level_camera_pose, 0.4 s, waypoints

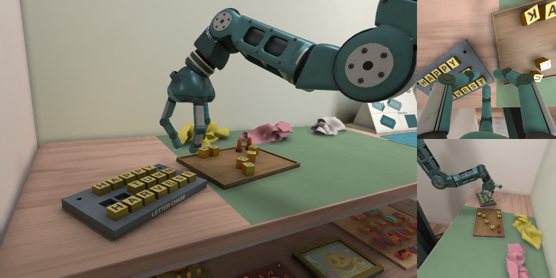R -33 162 550, -1 100 0, 99 1 -10, 32, tips 0 -24 153, 21 12 152, -22 12 152. Camera 248, 1 26 96, 100 -6 0
R492540388499600500599501490032t500500500i500500500m500500500

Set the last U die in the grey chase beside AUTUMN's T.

R516542393500600500599500486032
